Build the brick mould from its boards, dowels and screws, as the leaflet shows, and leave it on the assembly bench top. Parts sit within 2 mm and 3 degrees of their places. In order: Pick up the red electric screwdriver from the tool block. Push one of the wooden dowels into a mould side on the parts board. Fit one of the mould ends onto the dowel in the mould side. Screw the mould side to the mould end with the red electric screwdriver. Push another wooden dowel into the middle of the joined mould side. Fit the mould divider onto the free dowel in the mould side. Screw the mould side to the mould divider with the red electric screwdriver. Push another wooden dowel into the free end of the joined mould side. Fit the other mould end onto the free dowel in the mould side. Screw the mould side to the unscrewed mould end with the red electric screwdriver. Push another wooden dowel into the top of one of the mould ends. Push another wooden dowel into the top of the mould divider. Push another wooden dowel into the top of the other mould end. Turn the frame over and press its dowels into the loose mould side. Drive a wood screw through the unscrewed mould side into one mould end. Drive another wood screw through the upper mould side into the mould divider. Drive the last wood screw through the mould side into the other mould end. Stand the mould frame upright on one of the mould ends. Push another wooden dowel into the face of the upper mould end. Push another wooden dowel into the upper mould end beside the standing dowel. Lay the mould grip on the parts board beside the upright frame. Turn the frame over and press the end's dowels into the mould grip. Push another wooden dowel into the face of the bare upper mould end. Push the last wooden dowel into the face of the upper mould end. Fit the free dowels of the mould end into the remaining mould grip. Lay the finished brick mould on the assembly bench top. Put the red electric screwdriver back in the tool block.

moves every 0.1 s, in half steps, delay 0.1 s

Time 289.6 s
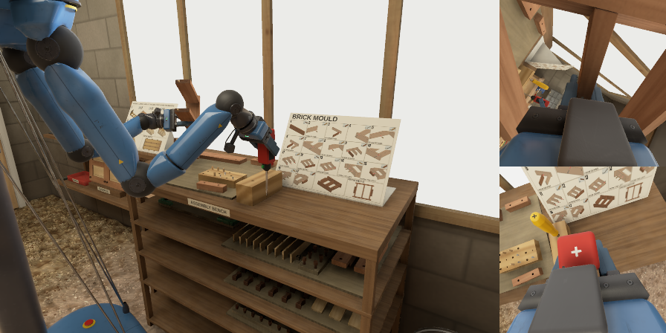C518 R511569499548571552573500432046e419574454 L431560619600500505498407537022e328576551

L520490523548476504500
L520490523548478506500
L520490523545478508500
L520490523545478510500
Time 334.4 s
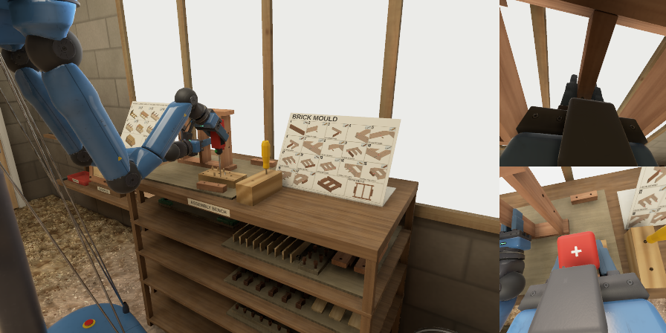C518 R466568552539570560584500446046e403577469 L443586620554500584416500554022e339576538

hold
hold
hold
hold
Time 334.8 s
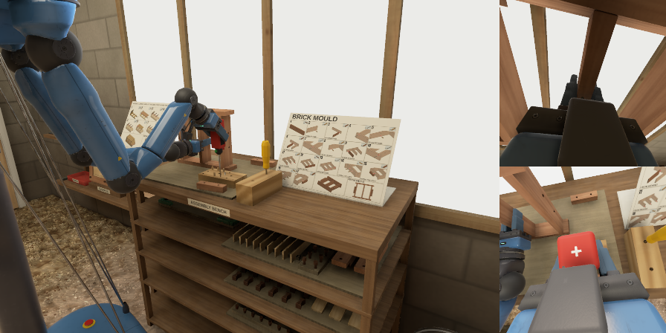C518 R466568552539570560584500446046e403577469 L443586620554500584416500554022e339576538

hold
hold
hold
hold
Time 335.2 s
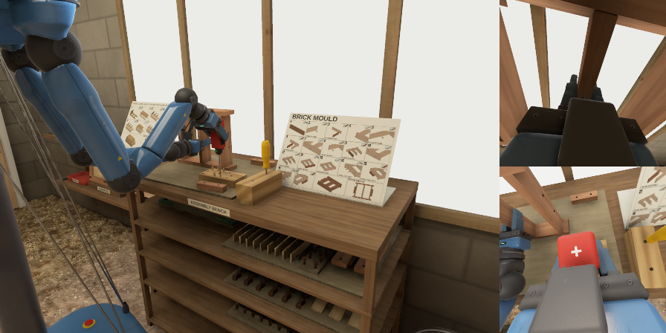C518 R466568552539570560584500446046e403577469 L443586620554500584416500554022e339576538

hold
R500494500
R500484500
R500474502
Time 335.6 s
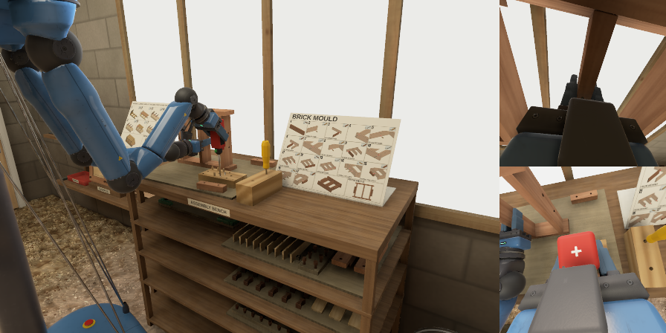C518 R466567552538570560584500446046e404576469 L443586620554500584416500554022e339576538

R500472500
R498472500
R500472500
R500462502
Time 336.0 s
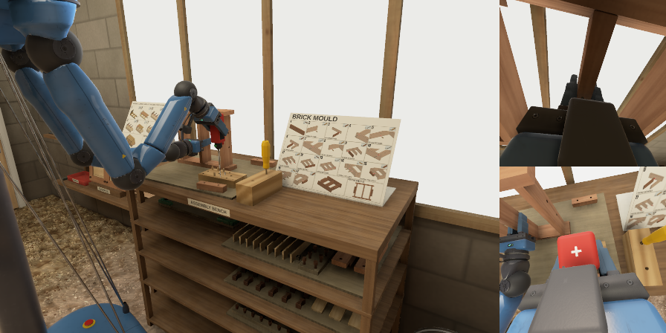C518 R466562552538570560584500446046e406575472 L443586620554500584416500554022e339576538

R496450507
R491438525
R487430542
R481420559
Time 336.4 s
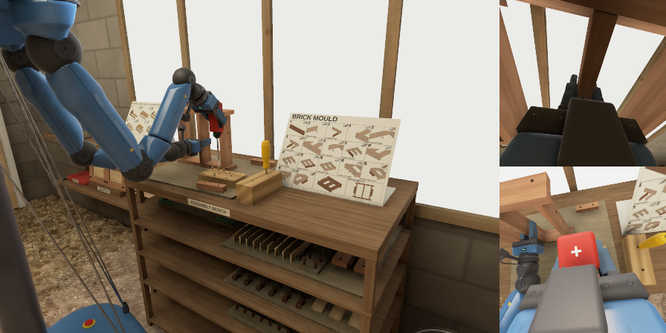C518 R465549557538570560584500446046e411570482 L443586620554500584416500554022e339576538

R479412567500498500500
R476408571502498500500
R476410571502498500500
R477410569
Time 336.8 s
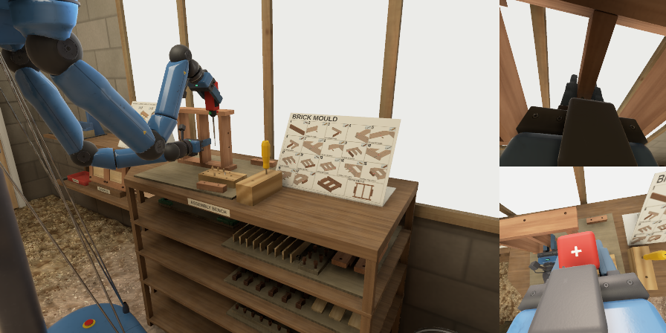C518 R460530573538570561585500447046e416557500 L443586620554500584416500554022e339576538

R477408569502498500500
R476408571
R477410569
R476414573
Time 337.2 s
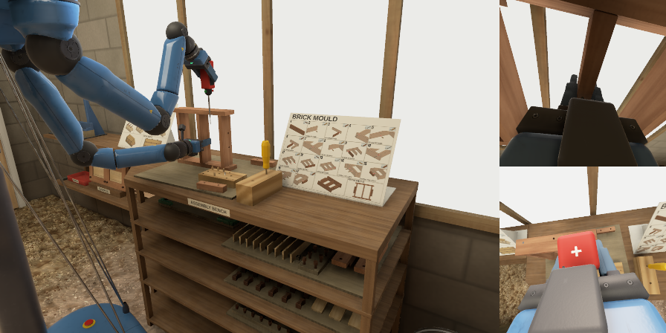C518 R455510588537570561585501448046e417539516 L443586620554500584416500554022e339576538

R476422581
R476440591
R474456599502504500500
R477474597502506500500
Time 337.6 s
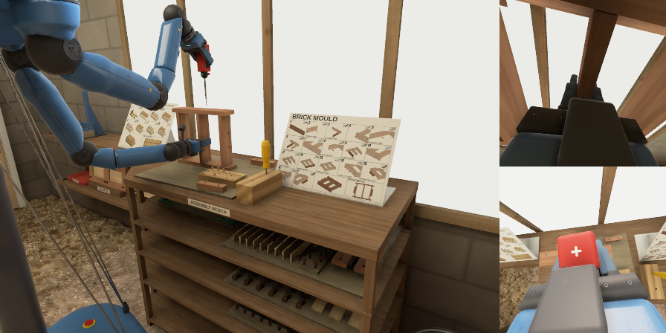C518 R449497608537570561585501447046e412520528 L443586620554500584416500554022e339576538

R479492588502506500500
R487518559
R494534529
R500528508
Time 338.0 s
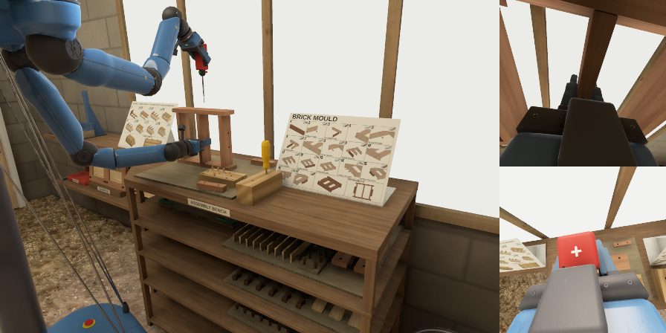C518 R446499622539570560583502444046e408514531 L443586620554500584416500554022e339576538

R500508500500500500500
hold
hold
hold
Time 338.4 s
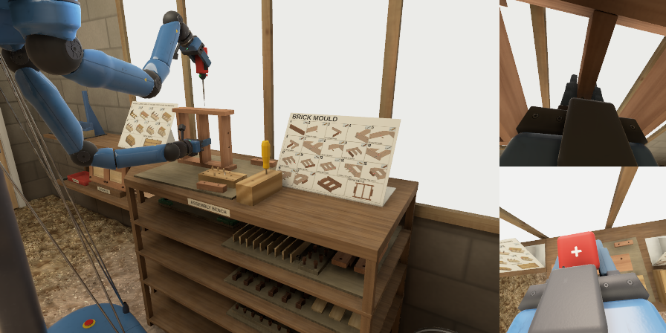C518 R446501622539570560583502444046e408515531 L443586620554500584416500554022e339576538

hold
R496502499
R494504499
R494506499
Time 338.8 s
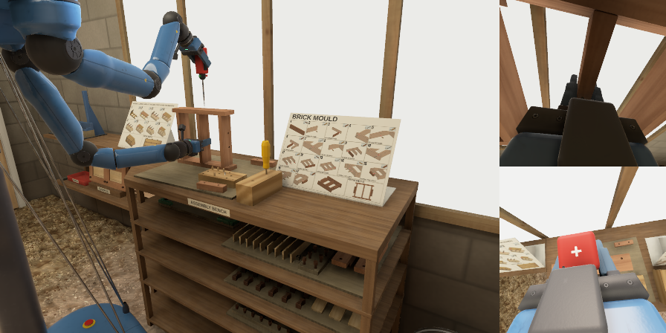C518 R445501622539570560583502444046e407516531 L443586620554500584416500554022e339576538

R497506497
R498506498
R500506500
R500506500
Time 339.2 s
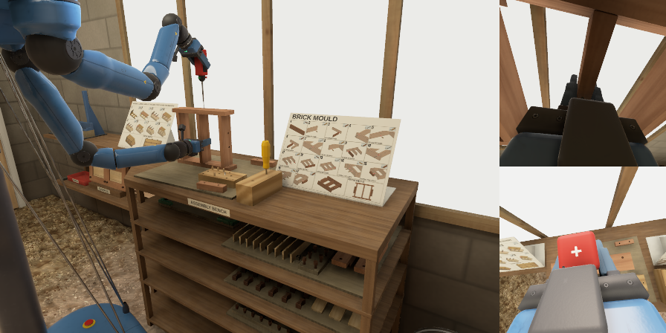C518 R445503622539570560583502444046e407517530 L443586620554500584416500554022e339576538

R500506500
hold
hold
hold
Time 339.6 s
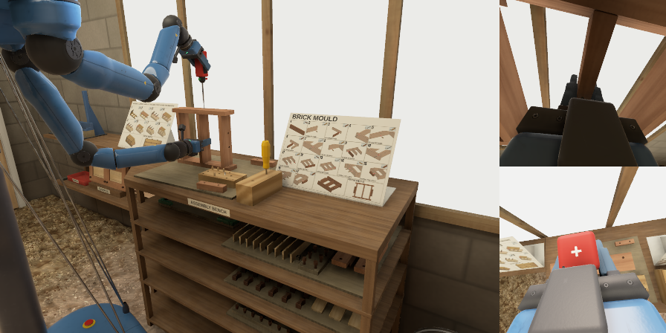C518 R445504622539570560583502444046e407518530 L443586620554500584416500554022e339576538

R498506500
R498514500
R498518500
R500518498
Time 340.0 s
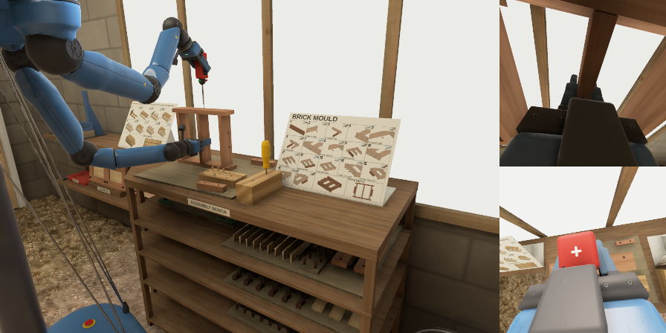C518 R445507622539570560583502444046e407520530 L443586620554500584416500554022e339576538

R500522498
R500522500
R498524500
R500524502
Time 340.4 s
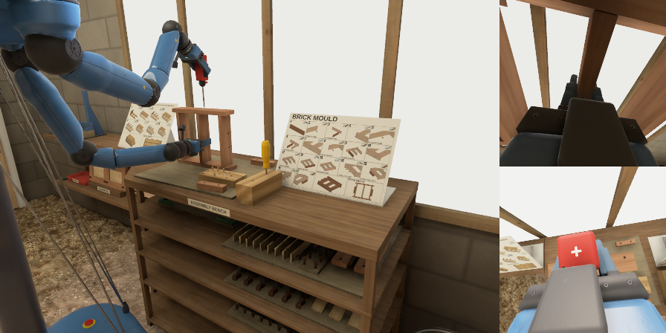C518 R445508621539568561583502445046e407523529 L443586620554500584416500554022e339576538

hold
hold
R503526503
hold
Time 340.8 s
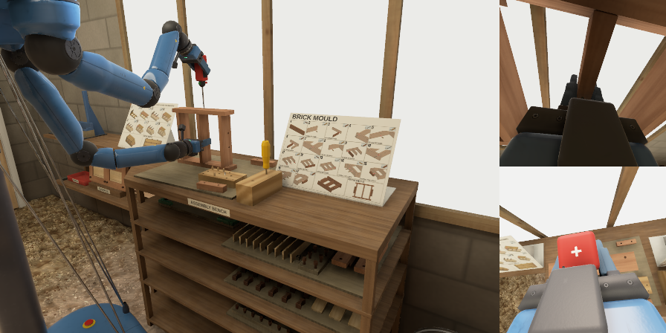C518 R445508621539568562583502445046e407523529 L443586620554500584416500554022e339576538

hold
hold
R502524502
R502524502
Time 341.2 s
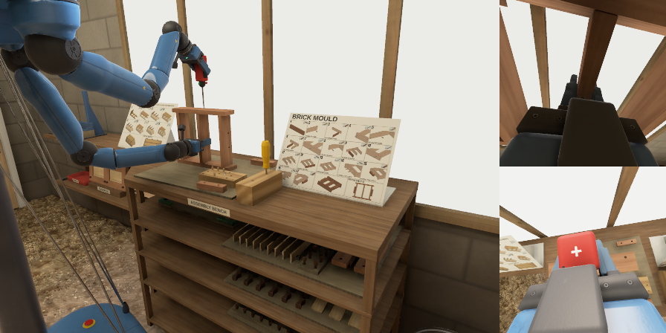C518 R445509621539569562583502445046e407523529 L443586620554500584416500554022e339576538

hold
R503524503
hold
R502524502
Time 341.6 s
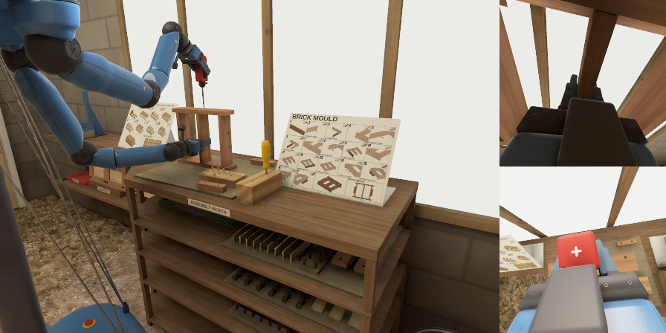C518 R445509621539569562583502445046e407523528 L443586620554500584416500554022e339576538

R502524502
hold
hold
R503524503
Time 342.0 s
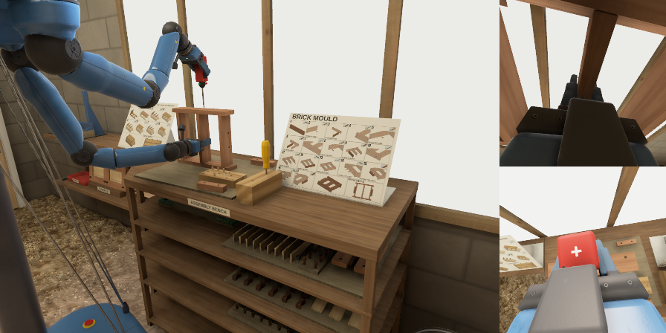C518 R445509621539569562583502445046e407523528 L443586620554500584416500554022e339576538

hold
R502524502
hold
R502524502
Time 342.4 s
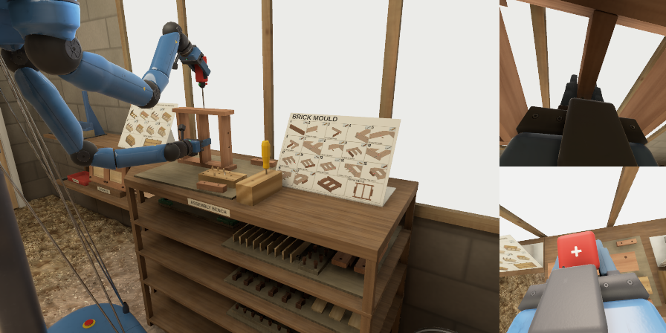C518 R445510621539569562584502445046e407523528 L443586620554500584416500554022e339576538

hold
R503524503
hold
hold
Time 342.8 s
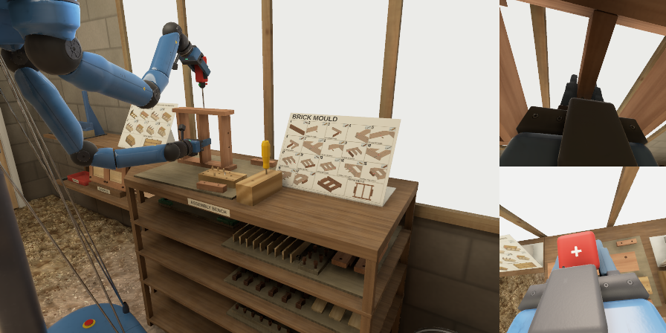C518 R445510621539569562584502445046e407523528 L443586620554500584416500554022e339576538

R502524502
hold
hold
hold
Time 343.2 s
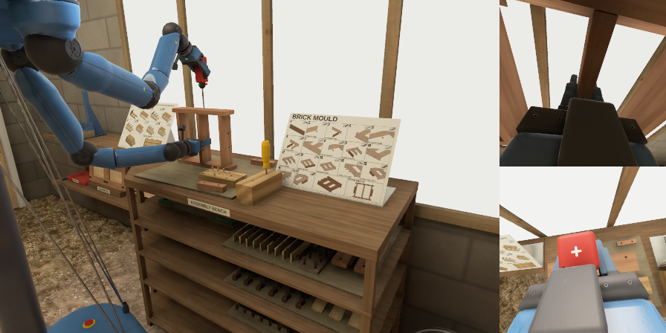C518 R445510621539569562584502445046e407524528 L443586620554500584416500554022e339576538

R503526503
R503530503
R503532503
R503536503
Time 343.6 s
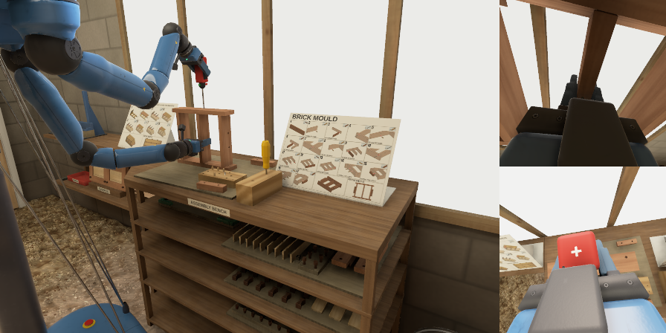C518 R445510621539568562584502445046e407524528 L443586620554500584416500554022e339576538

R503536503
hold
hold
hold
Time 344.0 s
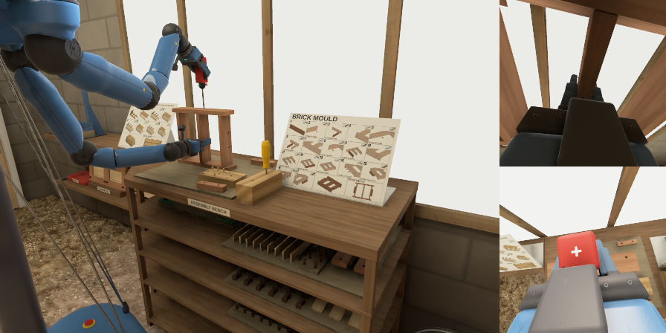C518 R445511621539568562584502445046e407525528 L443586620554500584416500554022e339576538

R503536505
hold
hold
hold
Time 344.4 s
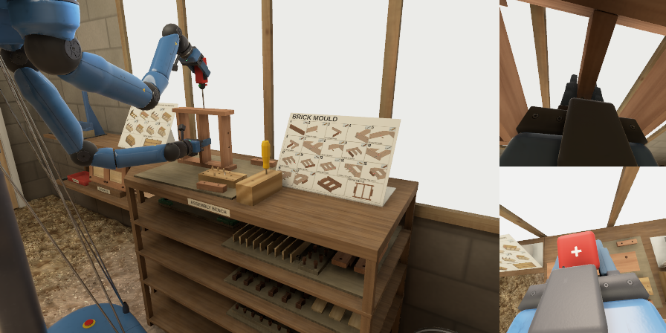C518 R445511621539568562584502446046e407525528 L443586620554500584416500554022e339576538

R503534503
R503534503
hold
hold
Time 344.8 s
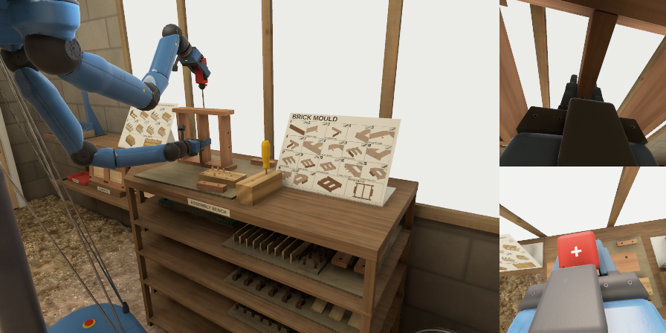C518 R445511621539568562584502446046e407525528 L443586620554500584416500554022e339576538

R503534505
hold
R503534503
hold
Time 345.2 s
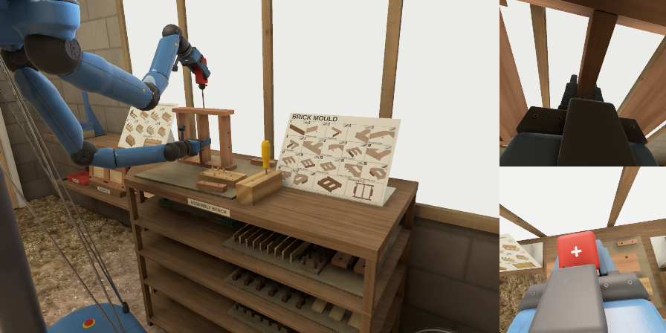C518 R445511621539568562584502446046e407525528 L443586620554500584416500554022e339576538

hold
R503534505
hold
R503534503
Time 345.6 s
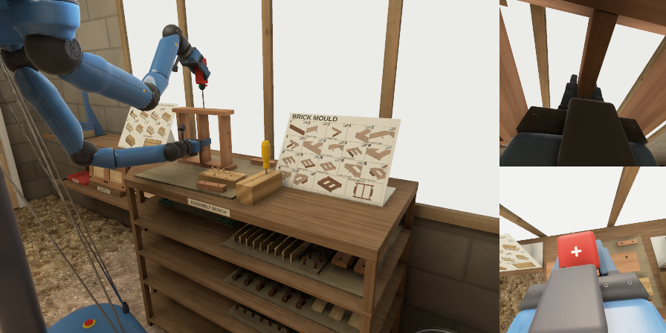C518 R445512621539568562584502446046e407525528 L443586620554500584416500554022e339576538

hold
R505536503
hold
hold
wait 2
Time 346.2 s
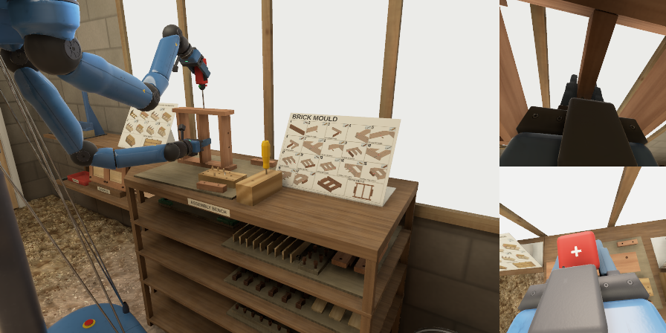C518 R445512621538568563584502446046e407526527 L443586620554500584416500554022e339576538

R505538505
hold
hold
hold
hold
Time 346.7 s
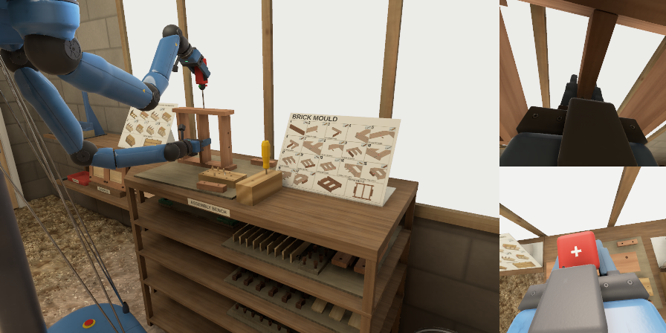C518 R445512621538568562584502446046e407525527 L443586620554500584416500554022e339576538

hold
R505538503
hold
hold
hold
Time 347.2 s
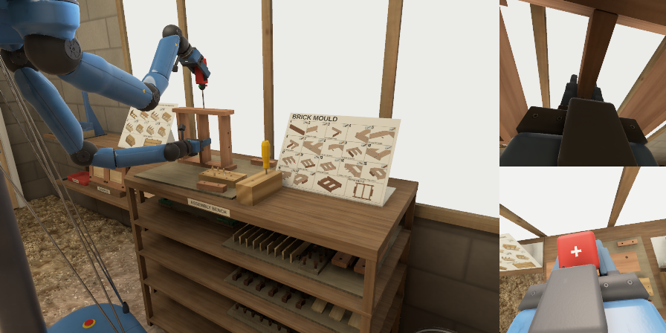C518 R445512621538568563584502446046e407526527 L443586620554500584416500554022e339576538

hold
hold
hold
hold
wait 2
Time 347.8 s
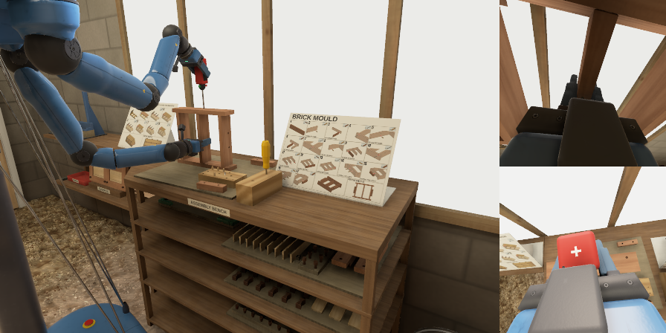C518 R444512621538568563585502447046e407526527 L443586620554500584416500554022e339576538

hold
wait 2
R505520505
R505500503
R504476501
